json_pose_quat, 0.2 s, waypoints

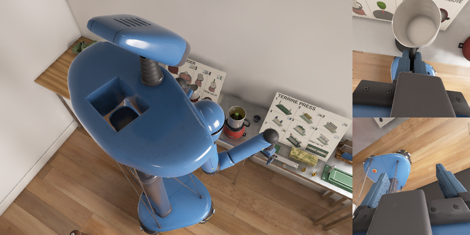R 400 -352 173, 0 0 -100, 0 -100 0, 94. L 361 193 230, 34 14 -93, 28 -96 -4, 11. Base. Camera -289 -542 1549, 32 43 -85, 74 -67 -6
{"right": {"position": [0.400, -0.352, 0.173], "rotation": [0.000, 1.000, 0.000, 0.000], "gripper": 0.094}, "left": {"position": [0.361, 0.193, 0.230], "rotation": [0.048, -0.972, -0.137, -0.184], "gripper": 0.011}, "base": [0.000, 0.000, 0.000]}

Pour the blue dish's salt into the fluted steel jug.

{"right": {"position": [0.400, -0.353, 0.173]}, "left": {"position": [0.345, 0.260, 0.150], "rotation": [0.181, -0.929, -0.286, -0.148], "gripper": 0.000}, "base": [0.001, 0.000, 0.000]}
